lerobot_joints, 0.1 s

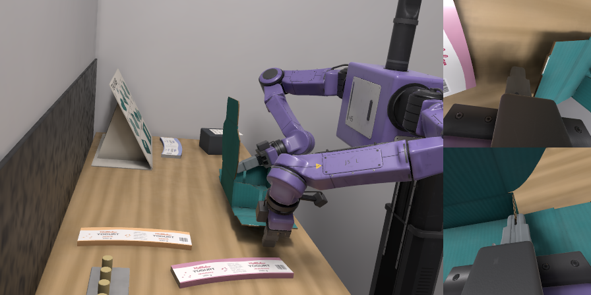R joints 83 44 55 137 -152 -107 156, 437 -121 55, 89 3 -46, -3 -99 -12, 2. L joints 91 82 69 106 -48 -74 32, 431 333 25, -1 -44 -90, -3 -90 44, 0. Torso joints 780. Base. Camera 718 1364 507, -14 -96 -25, -99 12 11
{"right_j1.pos": 82.8, "right_j2.pos": 43.9, "right_j3.pos": 54.9, "right_j4.pos": 137.2, "right_j5.pos": -151.6, "right_j6.pos": -107.2, "right_j7.pos": 155.8, "right_grip.pos": 2, "left_j1.pos": 91.1, "left_j2.pos": 82.2, "left_j3.pos": 68.7, "left_j4.pos": 106.0, "left_j5.pos": -47.8, "left_j6.pos": -73.6, "left_j7.pos": 32.1, "left_grip.pos": 0, "t1.pos": 780.4, "forward.pos": 0.0, "left.pos": 0.0, "turn_left.pos": 0.0}

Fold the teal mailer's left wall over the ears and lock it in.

{"right_j1.pos": 81.8, "right_j2.pos": 43.4, "right_j3.pos": 54.6, "right_j4.pos": 136.0, "right_j5.pos": -152.4, "right_j6.pos": -107.7, "right_j7.pos": 156.9, "right_grip.pos": 0, "left_j1.pos": 91.0, "left_j2.pos": 81.8, "left_j3.pos": 68.5, "left_j4.pos": 106.0, "left_j5.pos": -48.3, "left_j6.pos": -73.1, "left_j7.pos": 32.2, "left_grip.pos": 0, "t1.pos": 779.9, "forward.pos": 0.0, "left.pos": 0.0, "turn_left.pos": 0.0}
